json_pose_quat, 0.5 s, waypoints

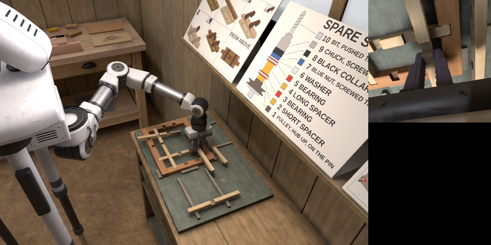R 733 32 854, -1 -4 -100, 100 -4 -1, 16. Base. Camera 271 -795 1770, 33 70 -63, 90 -43 0
{"arm": {"position": [0.733, 0.032, 0.854], "rotation": [0.012, 0.721, 0.692, -0.016], "gripper": 0.016}, "base": [0.000, 0.000, 0.000]}

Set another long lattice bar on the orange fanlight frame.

{"arm": {"position": [0.733, 0.029, 0.845], "rotation": [0.015, 0.722, 0.692, -0.014], "gripper": 0.000}}
